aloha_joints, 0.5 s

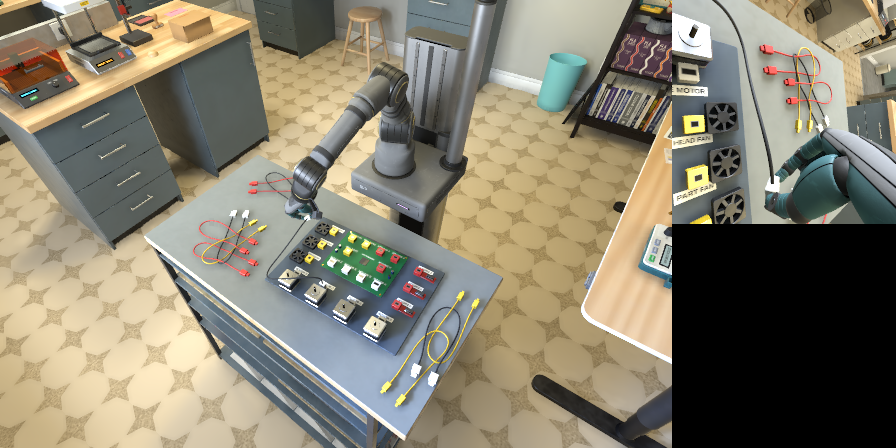R joints -24 28 -25 86 -14 75 57, 473 -21 958, -47 10 -88, 45 -83 -33, 5, tips 9 28 104, 13 54 105, 6 38 54. Torso joints 510. Base. Camera 1009 553 1758, -51 -45 -73, -62 78 -5
[-0.425, 0.494, -0.441, 1.508, -0.238, 1.309, 0.990, 0.07, 0.009, 0.028, 0.104, 0.013, 0.054, 0.105, 0.006, 0.038, 0.054, 0.510, 0.000, 0.000, 0.000]

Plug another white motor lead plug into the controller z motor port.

[-0.314, 0.281, -0.406, 1.723, 0.008, 1.037, 0.900, 0.00, 0.011, 0.035, 0.102, 0.014, 0.047, 0.103, 0.006, 0.038, 0.054, 0.510, 0.000, 0.000, 0.000]
